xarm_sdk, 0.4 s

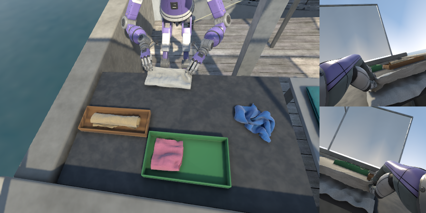R 546 -102 851, 64 33 -70, 74 -2 67, 0, tips 14 47 121, 21 56 126, 5 55 124, -13 51 121. L 557 135 850, 58 -48 -66, -74 2 -67, 0, tips 13 -41 124, 22 -48 125, 3 -47 126, -13 -47 122. Base. Camera 1306 151 1647, -51 -17 -85, -15 98 -11
right.set_servo_cartesian([546.0, -102.4, 851.4, 136.1, -14.8, 102.1])
right.set_gripper_position(0)
right.move_thumb(14.2, 47.0, 121.1)
right.move_index(20.7, 55.9, 125.6)
right.move_middle(4.5, 54.8, 123.9)
right.move_ring(-12.8, 51.0, 121.4)
left.set_servo_cartesian([557.3, 135.1, 849.5, -134.3, -20.4, -110.9])
left.set_gripper_position(0)
left.move_thumb(13.3, -40.6, 124.4)
left.move_index(22.0, -48.3, 125.0)
left.move_middle(2.9, -47.1, 125.7)
left.move_ring(-12.8, -47.1, 121.9)
base.move(0.0, 0.0, 0.0)

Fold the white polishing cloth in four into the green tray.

right.set_servo_cartesian([544.5, -102.3, 848.8, 135.8, -14.5, 102.2])
right.move_thumb(18.1, 62.7, 113.5)
right.move_index(19.8, 40.9, 119.3)
right.move_middle(4.8, 49.7, 121.5)
right.move_ring(-12.8, 51.7, 121.4)
left.set_servo_cartesian([555.8, 134.8, 846.9, -134.2, -20.2, -111.0])
left.move_thumb(17.6, -66.7, 112.2)
left.move_index(18.9, -32.5, 117.6)
left.move_middle(4.8, -38.7, 120.9)
left.move_ring(-12.8, -47.4, 121.8)
base.move(0.1, 0.1, 0.0)
